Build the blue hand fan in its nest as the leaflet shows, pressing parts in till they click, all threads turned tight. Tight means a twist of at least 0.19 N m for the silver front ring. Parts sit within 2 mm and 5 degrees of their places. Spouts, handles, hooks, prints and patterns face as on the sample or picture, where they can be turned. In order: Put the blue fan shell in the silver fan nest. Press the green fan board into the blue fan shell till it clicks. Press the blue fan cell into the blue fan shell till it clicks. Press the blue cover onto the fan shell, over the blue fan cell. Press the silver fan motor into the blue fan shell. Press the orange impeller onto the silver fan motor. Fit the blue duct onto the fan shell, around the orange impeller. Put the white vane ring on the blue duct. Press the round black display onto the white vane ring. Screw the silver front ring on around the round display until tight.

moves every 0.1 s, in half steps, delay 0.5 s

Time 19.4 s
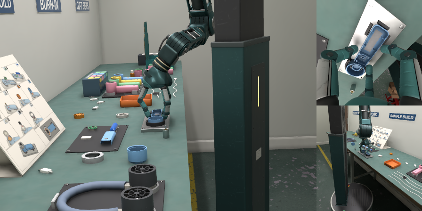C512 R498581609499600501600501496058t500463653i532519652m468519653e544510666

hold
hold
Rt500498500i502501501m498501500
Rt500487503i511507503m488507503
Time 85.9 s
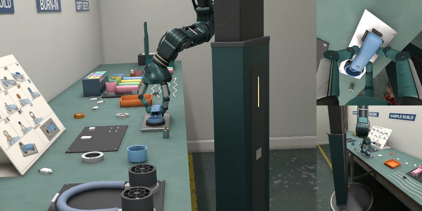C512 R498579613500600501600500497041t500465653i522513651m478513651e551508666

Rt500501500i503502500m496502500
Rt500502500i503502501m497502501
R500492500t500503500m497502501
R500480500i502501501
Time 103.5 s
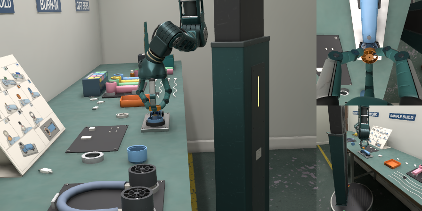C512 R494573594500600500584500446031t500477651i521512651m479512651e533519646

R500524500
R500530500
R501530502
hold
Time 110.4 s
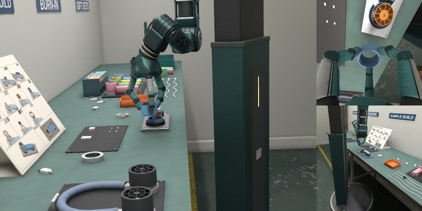C512 R492566579502600499594498465043t500470651i525515651m474515651e529521637

hold
hold
R500510500
R501520502
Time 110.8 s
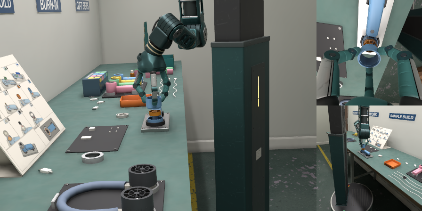C512 R494566594500600500591500458043t500470651i525515651m474515651e534519648

R501522502
R500520500
R500518500
R500518500
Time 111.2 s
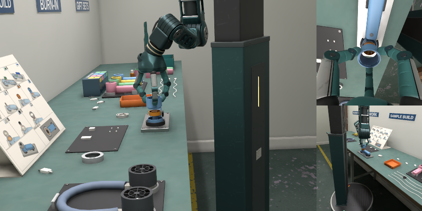C512 R494567594500600500591500459043t500470651i525515651m474515651e534519648

R500516500
R500516500
R500516500
R500516500
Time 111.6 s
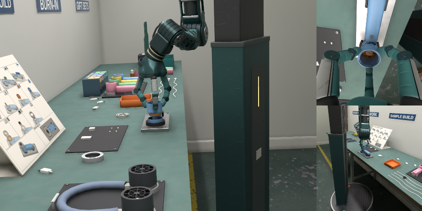C512 R495572594500600500591500458043t500470651i525515651m474515651e534518649

R500518500i461478472m540475471
R500520500m540475471
R500524500t500533482m540475471
R500530500
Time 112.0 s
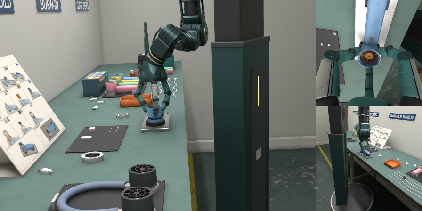C512 R495575594500600500591500459043t500470651i525515651m474515651e534518649

R500528500502500499500
R500528500
hold
hold
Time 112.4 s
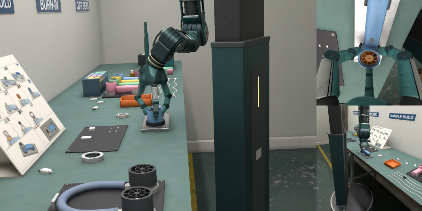C512 R495577594499600499591500458043t500471651i525515650m474515651e534518649

R500512500
R500498500t500526489i469482483m532481482
R498498501t500509497i488493496m512493496
R500498500t500499500i499500500m501500500
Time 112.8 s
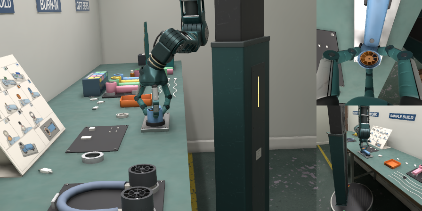C512 R495577594499600499591501458043t500470650i525515650m474515650e534518649

Ri500500499m500500499
Rt500499499i501500499m500500499
Rt500499499i501501499m499500499
Rt500497500i502501500m498501500
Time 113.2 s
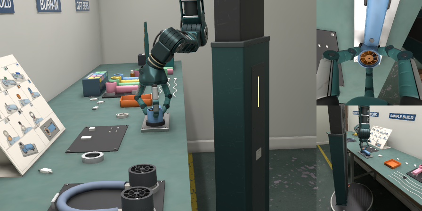C512 R494577594500600500591500458044t500470651i526515651m473515651e534519649

Rt500497500i502501500m498501500
Rt500499500
Rt500499501i503502501m498501501
R500498500t500498501i503502501m497502501
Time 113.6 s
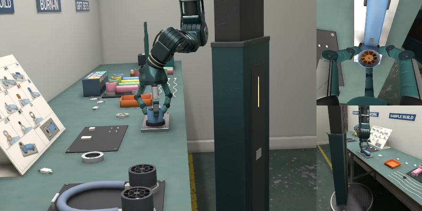C512 R495577594500600500591500458049t500467651i528516650m471517651e534518649

R500482500t500497501i503502501
R498464501500502500500t500498501i501501501m499500501
R492456509500506500500
R483462524500514500500t500500501i500500501
R467478548500528500500
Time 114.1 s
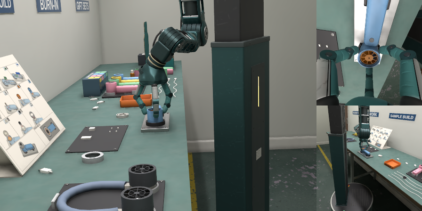C512 R495576594500600500591500458055t500464651i531518651m469518652e534518649

R449496570500544500500
R434512590500554500500
R428524601501560502500
R426532605503564500500
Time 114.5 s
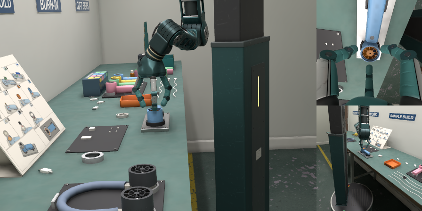C512 R493568596500600500589500454059t500462652i532519652m468519652e535518648

R428536601503564500500
R433536591501558502500
R441534579501548502500
R457530558503534500500
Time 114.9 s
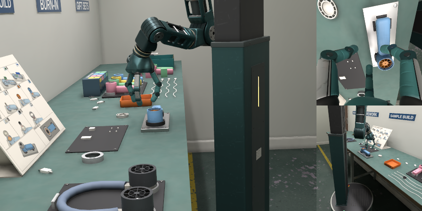C512 R480570614500600499567499426058t500462653i532519653m468519652e543518642

R474524537503522500500
R488512517503512503500
R497504505
hold
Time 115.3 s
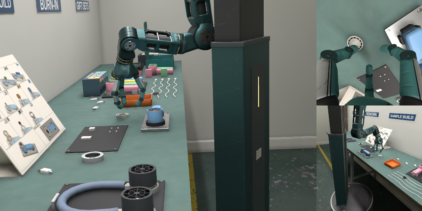C512 R467577633501600499531499405058t500462653i532519653m468519652e537521630

hold
R500516500
R502530499
R502532499
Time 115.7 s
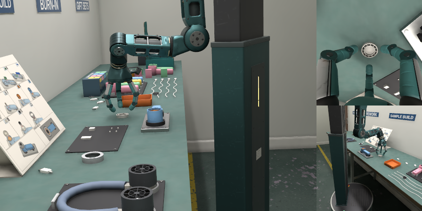C512 R463580638500600500521500402058t500462653i532519653m468519652e532521629

R500526500
R500514500
hold
R500502500t500503500i498499500m502499500
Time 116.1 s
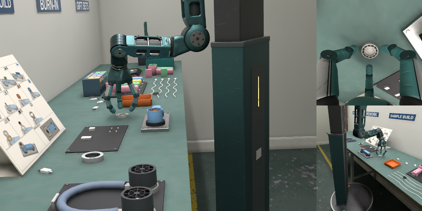C512 R463583638500600500521500402058t500462653i532519653m468519652e532521629

Rt500509500i493496500m507496500
Rt500512500i490494500m510494500
Rt500511500i490494500m510494500
Rt500506500i496497500m505497500
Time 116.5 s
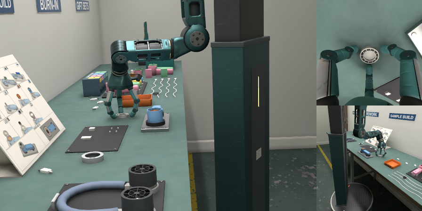C512 R463586638500600500521500402058t500462653i532519652m468519652e532521629

Rt500503498i496498498m504498498
Rt500507497i491495496m509495496
Rt500511495i486492494m514492494
Ri486492494m514492494
hold
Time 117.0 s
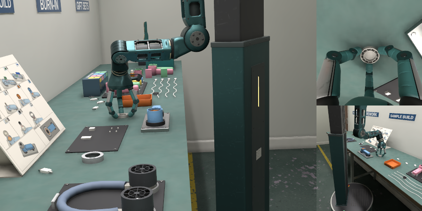C512 R463586638500600500521500402042t500472653i527515653m474515653e532521629

Rt500511496
hold
hold
R503482495499496498500
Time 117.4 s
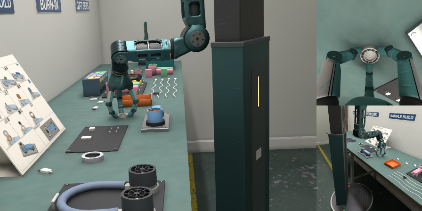C512 R463587638499600500521500402040t500473652i526515652m475514652e532521629

R511462485499492498500
R527450460500480500500
R548446435500466500500
R563448412500454500500
R571454400500448500500
R574460395499446498500
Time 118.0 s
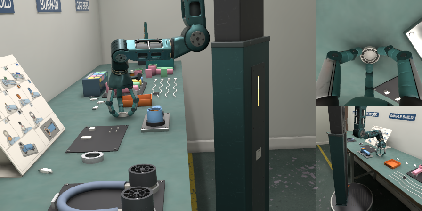C512 R464583636500600500524500403040t500473652i526515652m476514652e534521629

R574468395499446498500
R569478402499448498500
R563486412499454498500
R545498435497468497500
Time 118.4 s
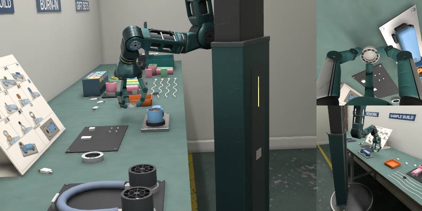C512 R476572620499600501551501414040t500473652i526515652m476514652e542519638

R530508457497480497500
R512508480499490498500
hold
R500500500
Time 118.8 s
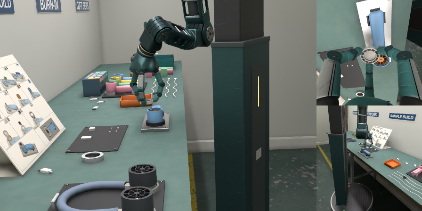C512 R489567602499600501576501435040t500473652i526515652m476514652e538519645

R500500500499500498500
hold
hold
R500508500
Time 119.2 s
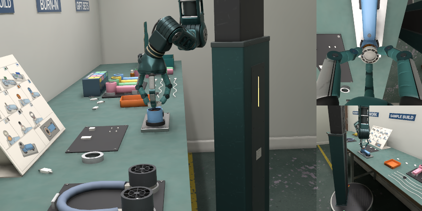C512 R494568594500600501584501446040t500473652i526515652m476514652e533519645

R498516501
R498518501
R500514500
R500512500
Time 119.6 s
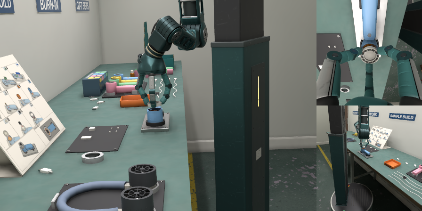C512 R494568594500600500584500446040t500473652i526515652m476514652e533519645

R500512500
hold
hold
R500500500
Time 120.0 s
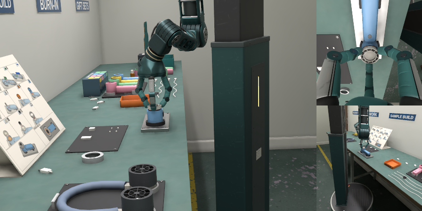C512 R494571594500600500584500446040t500473652i526515652m476514652e533519646

hold
hold
hold
hold
R500500500
